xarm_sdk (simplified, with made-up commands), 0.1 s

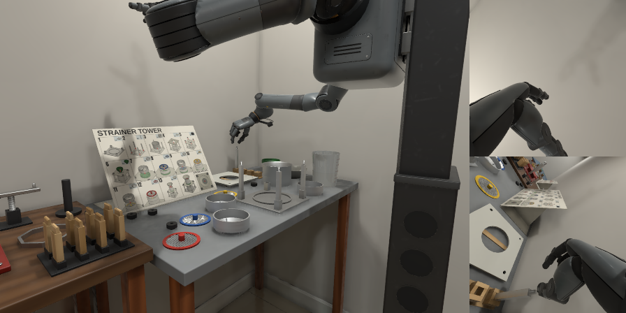R 709 -340 180, 47 -1 -88, 33 93 17, 16, tips 17 24 123, 25 69 125, 6 44 75, -13 40 67. L 653 231 631, 81 59 4, -59 81 -7, 96, tips 17 13 122, 29 -106 123, 6 -107 125, -18 -107 121. Base. Camera -131 775 312, 60 -79 -15, -80 -60 0
right.set_servo_cartesian([708.9, -340.0, 179.9, 169.0, 26.3, 155.4])
right.set_gripper_position(138)
right.move_thumb(16.9, 24.2, 123.2)
right.move_index(25.5, 68.6, 124.6)
right.move_middle(5.6, 44.0, 74.5)
right.move_ring(-13.1, 40.2, 66.7)
left.set_servo_cartesian([652.5, 231.0, 631.4, -60.8, 85.1, -24.8])
left.set_gripper_position(850)
left.move_thumb(16.9, 12.6, 122.0)
left.move_index(29.1, -106.0, 123.5)
left.move_middle(5.6, -106.9, 124.6)
left.move_ring(-18.0, -107.0, 121.0)
base.move(0.0, 0.0, 0.0)

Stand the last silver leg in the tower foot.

right.set_servo_cartesian([723.9, -358.5, 179.8, 169.0, 27.4, 150.4])
right.move_thumb(17.0, 24.1, 123.3)
right.move_index(25.8, 68.8, 124.6)
right.move_middle(5.6, 44.2, 74.1)
right.move_ring(-13.2, 40.3, 66.3)
left.set_servo_cartesian([652.6, 231.3, 631.3, -60.9, 85.1, -24.8])
